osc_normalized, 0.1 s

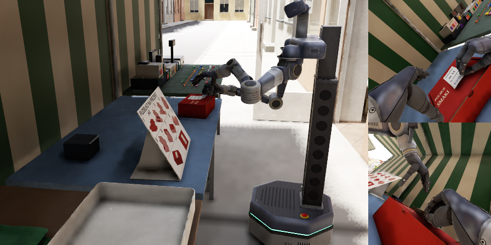R 556 20 908, 51 75 -42, 24 35 91, 0, tips 16 42 124, 21 54 125, 4 51 125, -12 47 120, -28 49 109. L 549 133 967, 43 -1 -90, -84 35 -41, 96, tips 15 13 123, 21 -106 124, 4 -106 126, -12 -107 122, -28 -104 102. Base. Camera 87 2020 1398, 28 -91 -31, -96 -29 -1

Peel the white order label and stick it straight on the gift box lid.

[0.000, 0.000, 0.000, 0.000, 0.000, 0.000, 1.00, 0.000, 0.000, 0.000, 0.000, 0.000, 0.000, 0.000, 0.000, 0.000, 0.000, 0.000, 0.000, 0.000, 0.000, 0.000, 0.000, 0.000, 0.000, 0.000, 0.000, 0.000, -1.00, 0.000, 0.000, 0.000, 0.000, 0.000, 0.000, 0.000, 0.000, 0.000, 0.000, 0.000, 0.000, 0.000, 0.000, 0.000, 0.000, 0.000, 0.000]
